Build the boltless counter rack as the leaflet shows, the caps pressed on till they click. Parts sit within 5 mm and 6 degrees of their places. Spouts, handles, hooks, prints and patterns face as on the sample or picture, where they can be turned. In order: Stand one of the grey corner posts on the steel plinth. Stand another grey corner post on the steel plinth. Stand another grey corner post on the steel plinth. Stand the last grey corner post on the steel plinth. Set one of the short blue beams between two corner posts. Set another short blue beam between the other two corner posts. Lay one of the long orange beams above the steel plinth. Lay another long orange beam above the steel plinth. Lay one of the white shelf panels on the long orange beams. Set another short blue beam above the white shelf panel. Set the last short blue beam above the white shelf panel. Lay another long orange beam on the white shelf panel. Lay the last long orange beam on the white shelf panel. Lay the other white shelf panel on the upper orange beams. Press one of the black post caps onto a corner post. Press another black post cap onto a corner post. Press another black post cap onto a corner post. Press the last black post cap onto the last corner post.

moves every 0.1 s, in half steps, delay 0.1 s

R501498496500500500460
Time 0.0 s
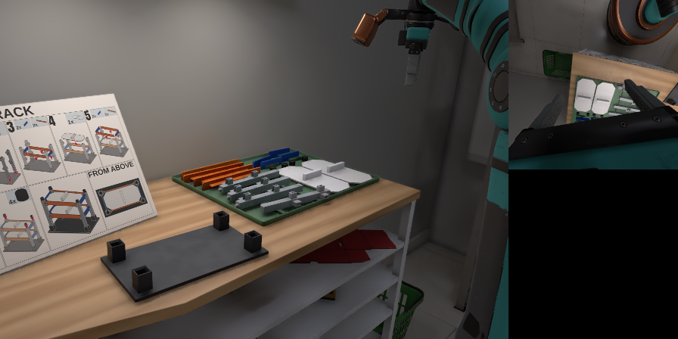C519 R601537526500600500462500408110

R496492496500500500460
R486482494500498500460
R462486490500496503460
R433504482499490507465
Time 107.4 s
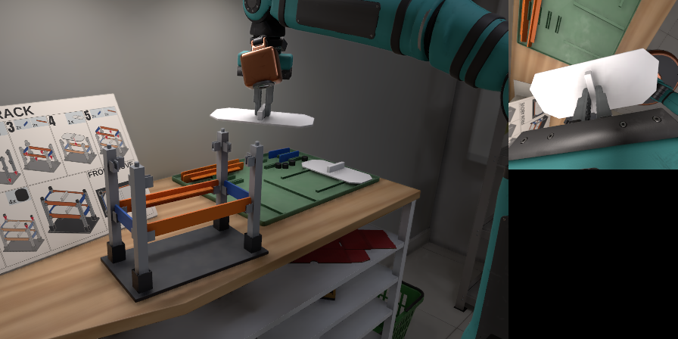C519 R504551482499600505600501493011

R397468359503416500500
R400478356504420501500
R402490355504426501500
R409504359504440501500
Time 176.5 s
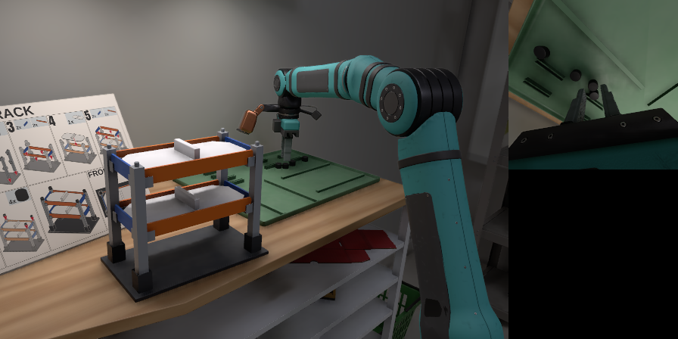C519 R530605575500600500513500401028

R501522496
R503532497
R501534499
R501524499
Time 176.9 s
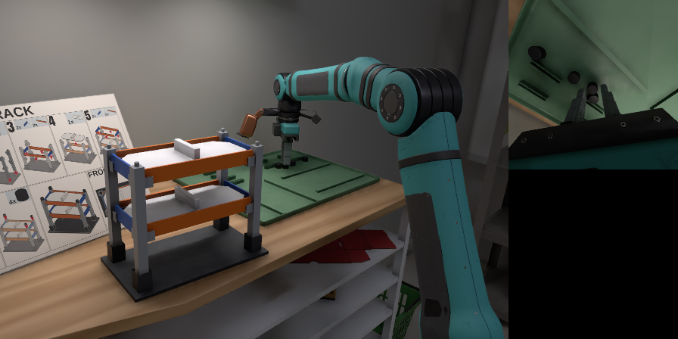C519 R531610575500600500513500401028

R500514497
hold
R501498499500500500472
hold
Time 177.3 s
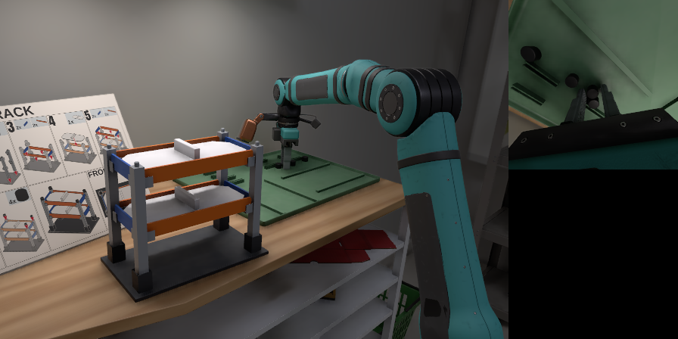C519 R530612575500600500513500401022

hold
hold
R500494497
R500482497
R500462494
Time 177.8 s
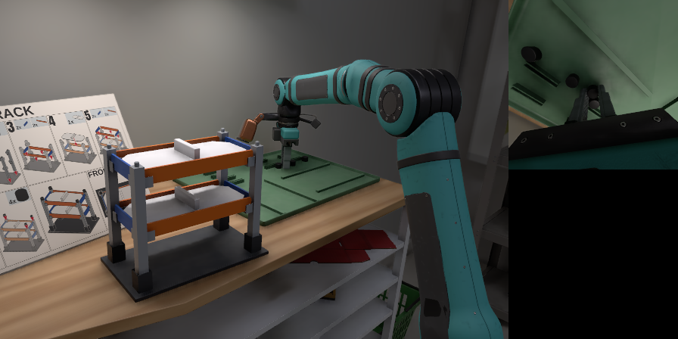C519 R531611575500600500513500401019

R494436480
R486414458
R474400427500496500500
R463396398500492500500
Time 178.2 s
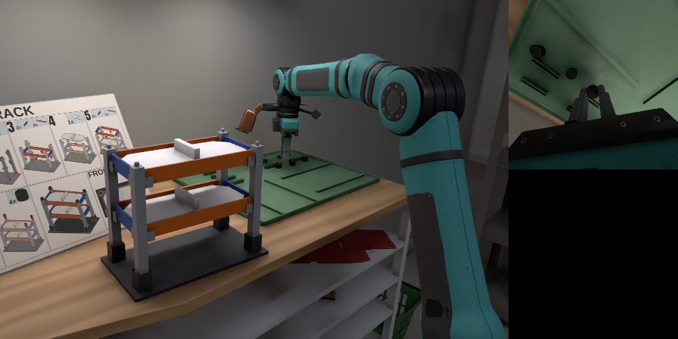C519 R529600570500600500514500401019

R454398379500488500500
R448404367500484500500
R447410363499480501500
R445414359499476501500
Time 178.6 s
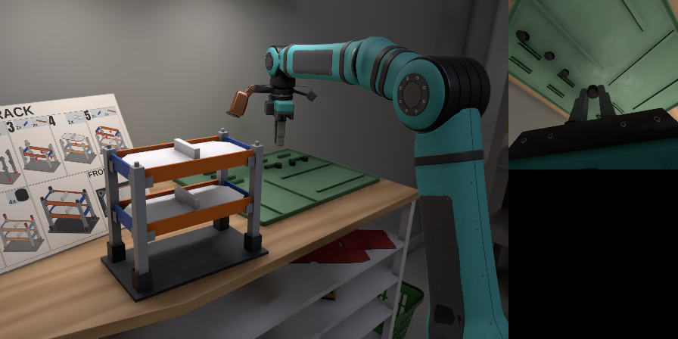C519 R521585550500600501522500402019

R447418357499474501500
R445420356499474501500
R444422355499474501500
R444424355499474501500
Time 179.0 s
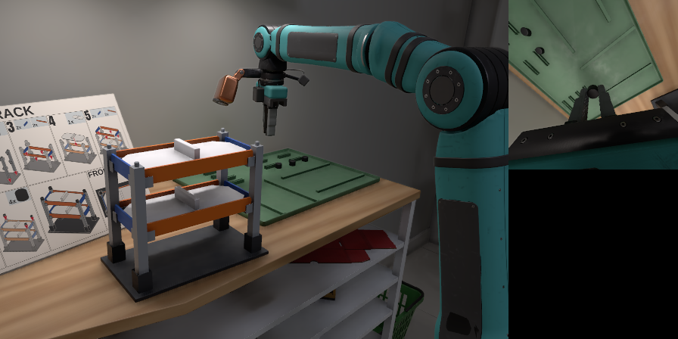C519 R512572528500600500536500407019

R443428353500474500500
R444430352500474500500
R443432350500474500500
R443434350497476500500
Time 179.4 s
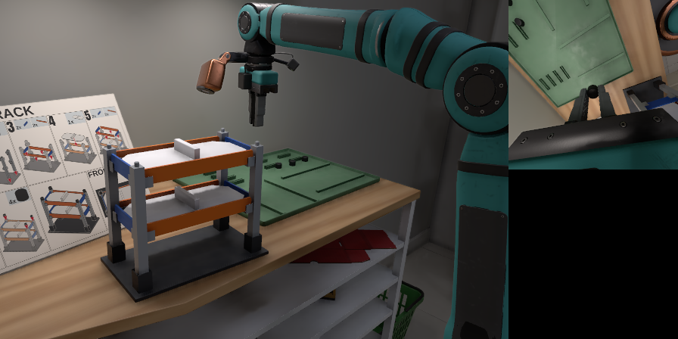C519 R503561504500600501549501413019

R441436349497478500500
R443440350497480500500
R445450356499484501500
R448462367
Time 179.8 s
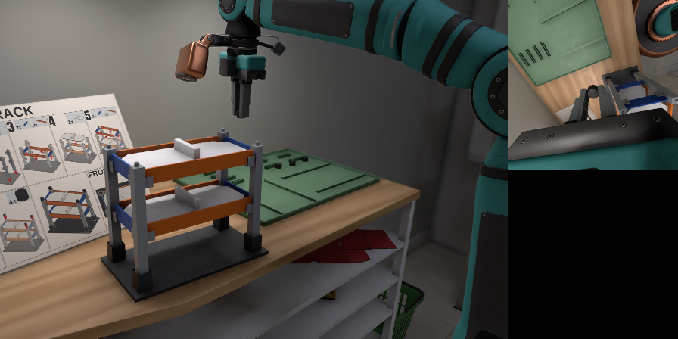C519 R494551481500600500559500419019

R458484394499494501500
R470500422
R481510453
R491510475
